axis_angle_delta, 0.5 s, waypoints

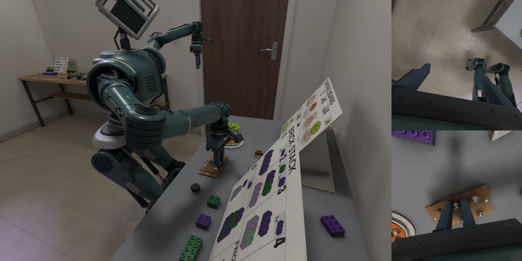R 404 -245 24, -1 0 -100, -50 -87 1, 19. L 299 424 275, 0 0 -100, 0 -100 0, 110. Base. Camera 384 -884 490, -9 89 -46, 100 7 -6

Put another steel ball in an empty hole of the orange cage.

right position: 0.4 0.8 1.8; gripper: 0.0
base: 0.0 0.0 0.0
